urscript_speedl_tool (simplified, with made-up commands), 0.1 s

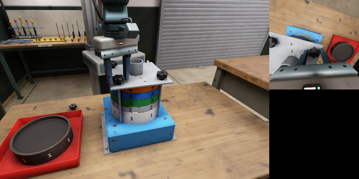R -49 187 398, 0 100 0, -82 0 -57, 45. Base. Camera 461, 0 50 87, 100 -1 0

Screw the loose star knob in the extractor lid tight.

speedl(in_tool([0.004, 0.001, 0.000, -0.04, -0.06, -2.09]), a=5)
rq_move(150)
set_base([0.000, 0.000, 0.00])
